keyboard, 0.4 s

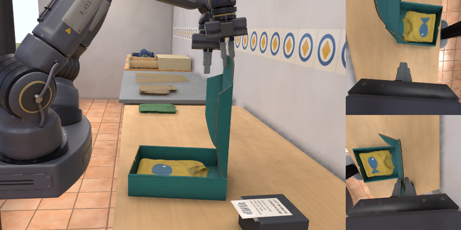R 162 92 975, 16 99 0, 99 -16 -3, 8. L 122 137 1172, -1 98 -18, -100 0 3, 0. Base. Camera 458, 1 25 97, 100 -3 0

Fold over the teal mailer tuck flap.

R> a9 f3 k1 l15 x3
